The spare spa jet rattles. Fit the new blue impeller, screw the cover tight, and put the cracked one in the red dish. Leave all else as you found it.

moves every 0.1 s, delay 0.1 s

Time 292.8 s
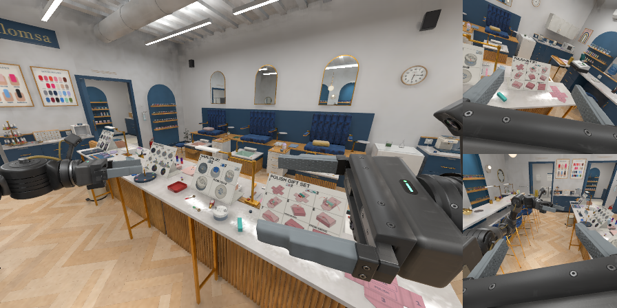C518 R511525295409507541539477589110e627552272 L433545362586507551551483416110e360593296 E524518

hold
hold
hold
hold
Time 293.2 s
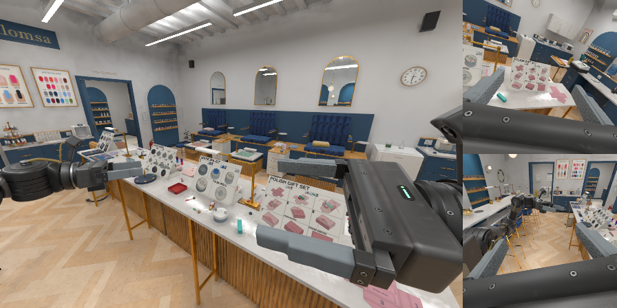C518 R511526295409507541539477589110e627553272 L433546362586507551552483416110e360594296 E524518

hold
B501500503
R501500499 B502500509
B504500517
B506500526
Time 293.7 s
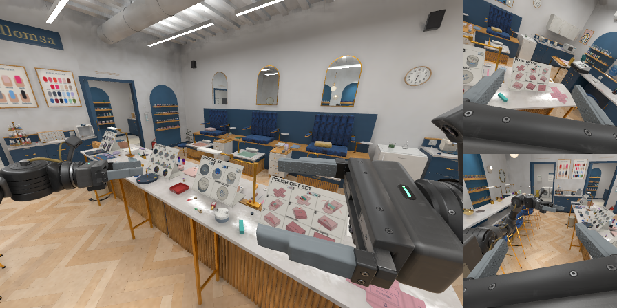C518 R511526295409507541539477589110e627553272 L433546362586507551552483416110e361594297 E524518

L499500500 B508500534
R498500501 B510500541
L499500500 B511500548
L499500500 B513501555
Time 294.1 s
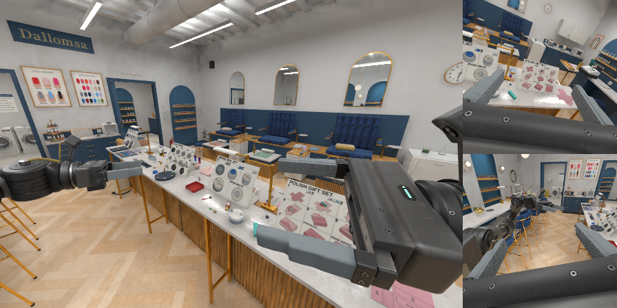C518 R511526295409507541539477589110e628553269 L433546362586507551552483416110e362594298 E524518

B514501560
R499499500 B516501566
B517501570
L499500500 B518501575
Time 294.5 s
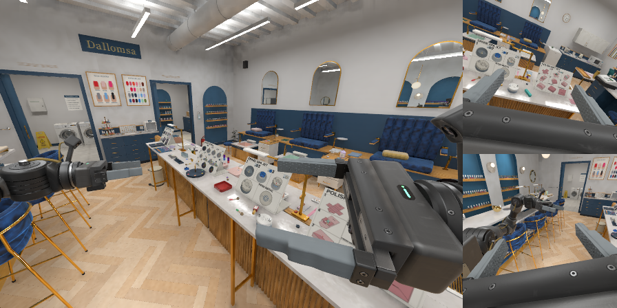C518 R511526295409507541539477589110e628553268 L433546361586507551551483416110e362594299 E524518

B518501578
B519502580
B520502582
B520502582
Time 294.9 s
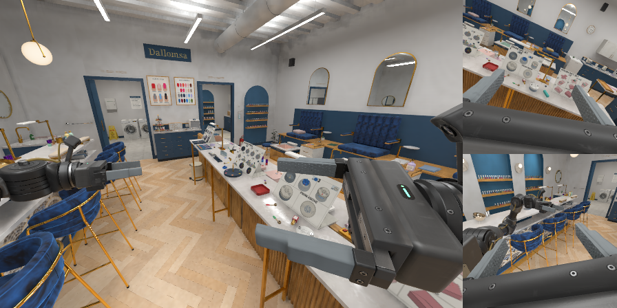C518 R511526295409507541539477589110e628553267 L432546361586507551551483416110e362594299 E524518

B519502581
B519502581
B519502578
B518502576
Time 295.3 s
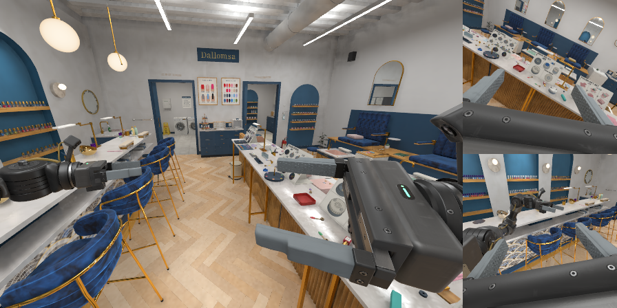C518 R511526295409507541539477589110e628553267 L432546361586507551551483416110e362594299 E524518

B518502574
B517501570
B516501565
B514501560
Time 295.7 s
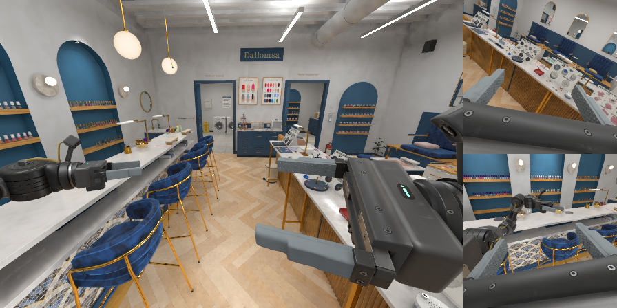C518 R511526295409507541539477589110e628553268 L432546361586507551551483416110e362594298 E524518

B512501554
B511501547
L501499499 B510501540
B508501533
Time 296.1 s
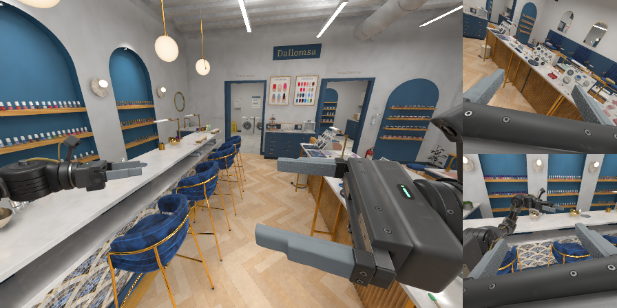C518 R511526295409507541539477589110e628553270 L432546361586507551551483416110e362594297 E524518

R502500500 B506501525
B504501518
L502499499 B502501509
B502501503
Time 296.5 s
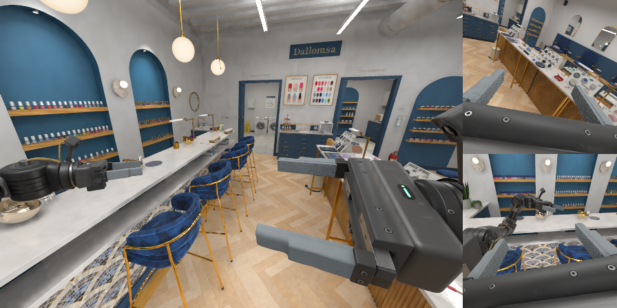C518 R511526295409507541539477589110e627553272 L433546362586507551551483416110e361594296 E524518

B506501501
R502500500 B512501500
B519501498
B527500496
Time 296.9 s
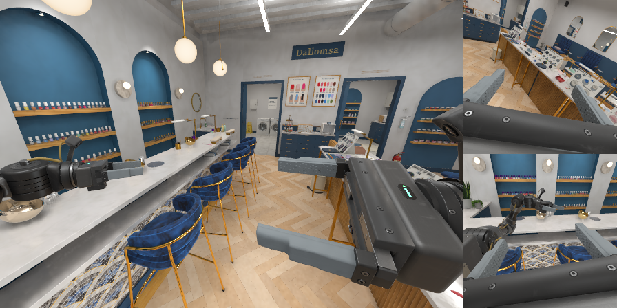C518 R511526295409507541539476589110e627553273 L433546362586507551552483416110e360594296 E524518

B533500494
B539500495
B545500496
B550500496
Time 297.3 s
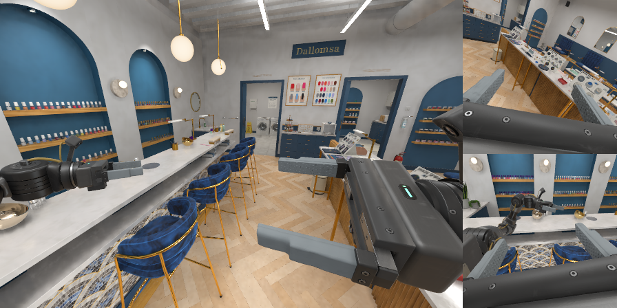C518 R511526295409507541539476589110e626553270 L433546362586507551552483416110e359594294 E524518

B555500496
B559499496
B564499495
B566499497
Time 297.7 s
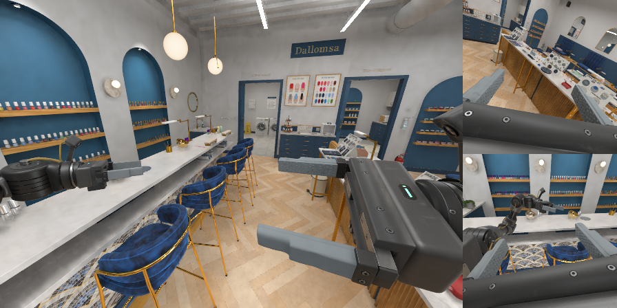C518 R511526295409507541539476589110e626553270 L433546362586507551551483416110e359594293 E524518

B568499499
B572499499
B571499499
B573499500
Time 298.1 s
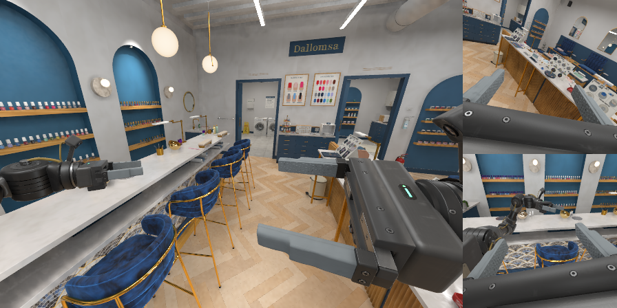C518 R511526295409507541539476589110e626553269 L433546362586507551552483416110e359594292 E524518

B572499501
B572500501
B569500501
B567500500
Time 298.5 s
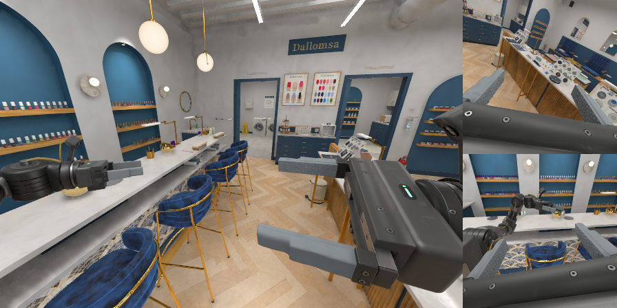C518 R511526295409507541539477589110e625553268 L433546362586507551552483416110e359594292 E524518

B566500500
B563500500
B558500500
B554500500
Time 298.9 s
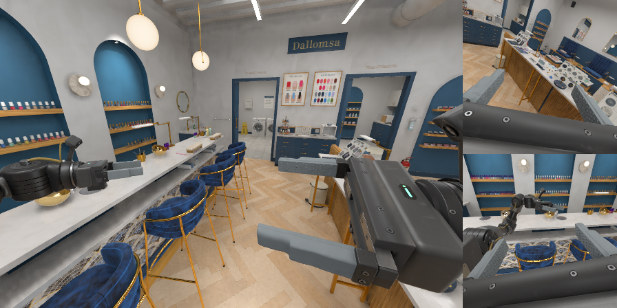C518 R511526295409507541539477589110e626553269 L433546362586507551552483416110e359594292 E524518

B548500500
R498499496 B543500500
B537500500
B531500500
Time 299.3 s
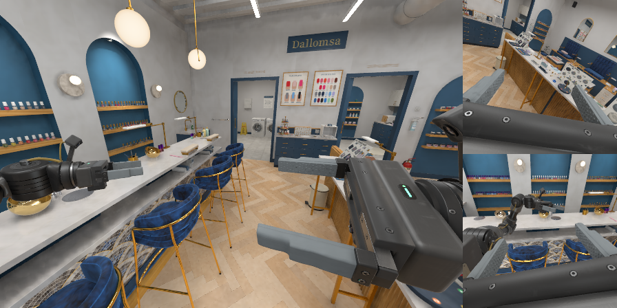C518 R511526295409507541539477589110e626553270 L433546362586507551551483416110e359594294 E524518

B525500500
B518500500
B511500500
hold
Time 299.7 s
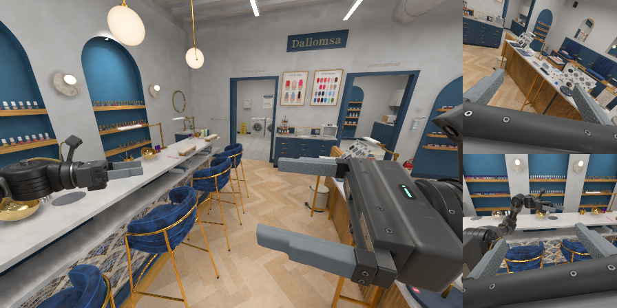C518 R511526295409507541539477589110e626553271 L433546362586507551552483416110e360594294 E524518

B501500497
B501500492
B503500484
B504500477
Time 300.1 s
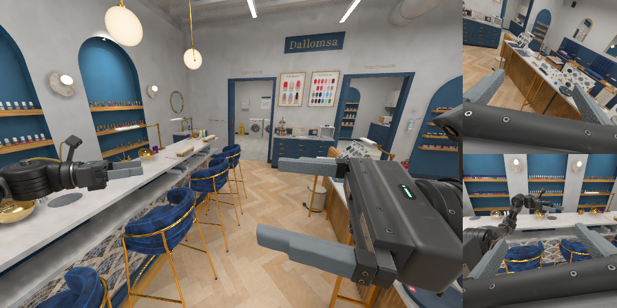C518 R511526295409507541539476589110e627553274 L433546362586507551551483416110e361594296 E524518

L504501503 B505500471
B506499465
B507499458
R501499498 B509499452
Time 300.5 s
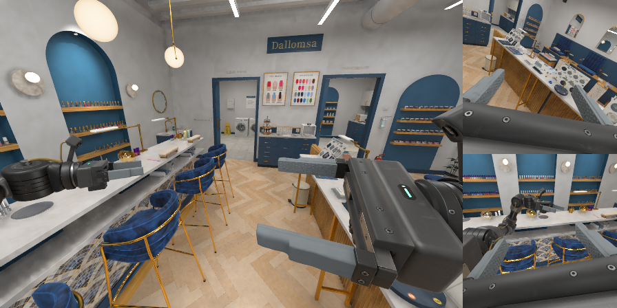C518 R511526295409507541539477589110e626553274 L433546362586507551552483416110e359594293 E524518

B510499447
L502500502 B510499443
B511499438
B512499433
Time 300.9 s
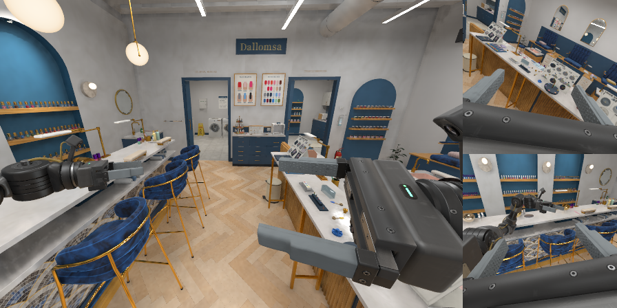C518 R512526295409507541539477589110e626553275 L433546362586507551551483416110e358594292 E524518

L502499499 B513499430
B513499427
R501500499 B514499423
B514499420
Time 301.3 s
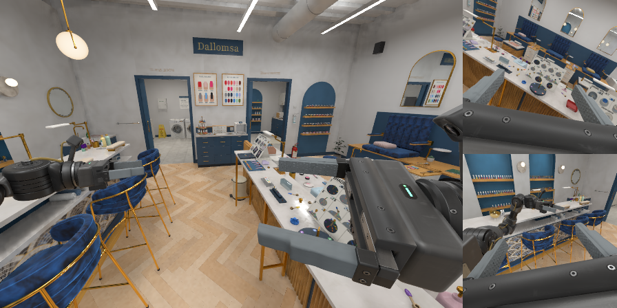C518 R512526295409507541539477589110e625553275 L434546362586507551551483416110e358593291 E524518

R501500499 B515498418
B515498417
B515498416
B514498418
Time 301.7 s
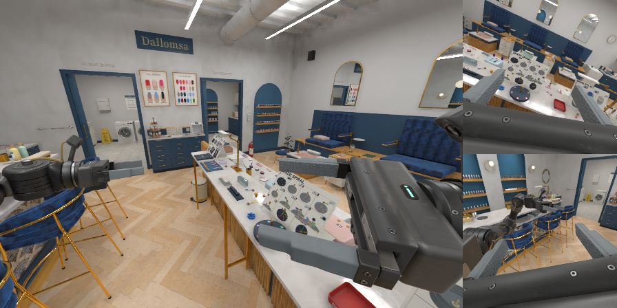C518 R512526295409507541539477589110e626553275 L434546362586507551551483416110e358593291 E524518

B515498417
B515498416
B515498418
B514498422
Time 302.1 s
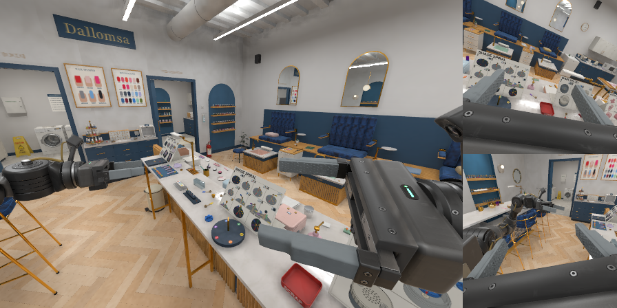C518 R512526295409507541539477589110e626553275 L434546362586507551551483416110e358593291 E524518

B514498422
B513498425
B512498429
B512498432
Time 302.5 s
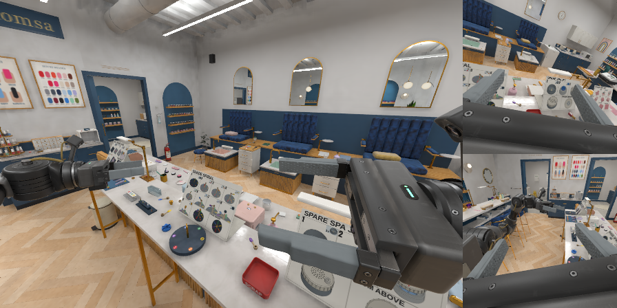C518 R512526295409507541539477589110e625553275 L434546362586507551551483416110e358593292 E524518

B512498435
R500500500 B510498441
B509499445
L499500498 B508499451
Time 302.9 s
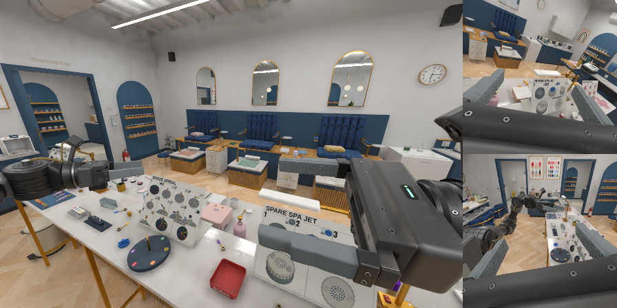C518 R512526295409507541539477589110e626553274 L434546362586507551551483416110e358593292 E524518

B508499455
B507499461
B505499467
B504499474
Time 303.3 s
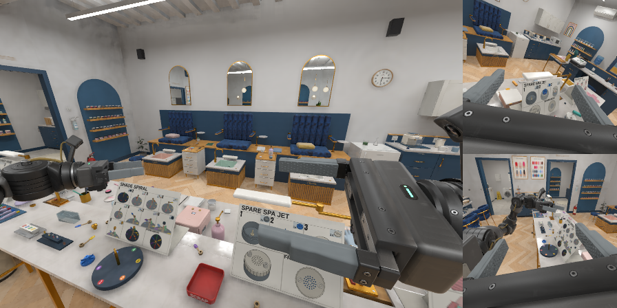C518 R512526295409507541539477589110e626553273 L433546362586507551551483416110e359594294 E524518

L498499499 B503499479
B502499486
R498500499 L498500499
L498500499
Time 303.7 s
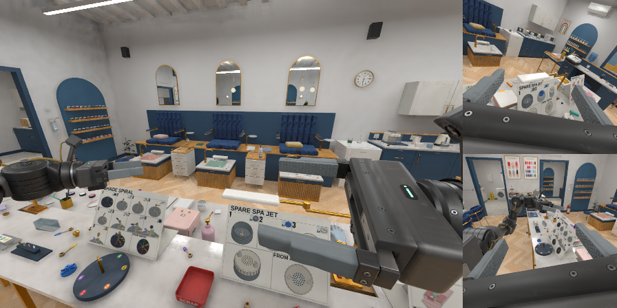C518 R512526295409507541539477589110e627553272 L433546362586507551551483416110e360594295 E524518

hold
hold
hold
hold
